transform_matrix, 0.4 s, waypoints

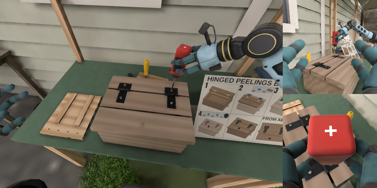R 530 -75 311, 39 68 -62, 87 -49 2, 35, tips 19 -26 130, 19 26 131, -19 26 131, -19 -25 130. L 276 376 313, 54 -78 30, -82 -57 0, 80, tips 19 48 131, 19 -48 131, -19 -48 131, -19 48 131. Base. Head 8 49. Camera 127 12 582, 65 9 -76, 14 -99 0
right matrix: 0.285 0.874 0.394 0.530 0.547 -0.486 0.682 -0.075 0.787 0.021 -0.616 0.311; gripper: 0.035; thumb: 0.019 -0.026 0.130; index: 0.019 0.026 0.131; middle: -0.019 0.026 0.131; ring: -0.019 -0.025 0.130
left matrix: -0.174 -0.822 0.543 0.276 0.246 -0.570 -0.784 0.376 0.954 -0.003 0.301 0.313; gripper: 0.080; thumb: 0.019 0.048 0.131; index: 0.019 -0.048 0.131; middle: -0.019 -0.048 0.131; ring: -0.019 0.048 0.131
base: 0.000 0.000 0.000
head: 0.138 0.856

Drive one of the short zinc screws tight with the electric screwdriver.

right matrix: 0.257 0.904 0.342 0.532 0.567 -0.427 0.704 -0.077 0.783 0.013 -0.622 0.319; gripper: 0.022; thumb: 0.019 -0.003 0.122; index: 0.019 -0.009 0.115; middle: -0.019 -0.009 0.115; ring: -0.019 0.009 0.116
left matrix: -0.173 -0.822 0.543 0.278 0.245 -0.570 -0.784 0.376 0.954 -0.002 0.300 0.313; gripper: 0.079; index: 0.019 -0.047 0.131; ring: -0.019 0.048 0.132
